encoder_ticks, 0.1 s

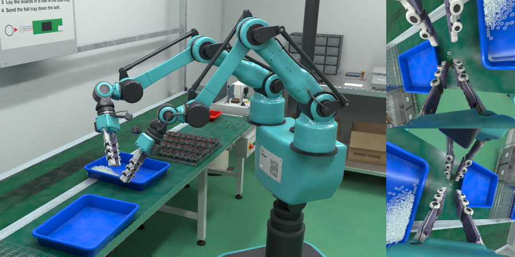R joints -4 63 115 34 89 41, 738 14 132, -2 55 -83, 61 67 43, 23. L joints -11 45 145 -7 56 -34, 705 71 92, 56 0 -83, -61 -68 -41, 14. Torso joints 129. Camera 986 1463 726, -33 -89 -31, -94 34 2
2000,2765,3355,2430,3058,2517,23,1919,2564,3700,1963,2687,1662,14,129

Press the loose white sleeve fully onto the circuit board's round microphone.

1958,2708,3411,2373,2942,2557,42,1937,2572,3655,1975,2735,1702,8,129
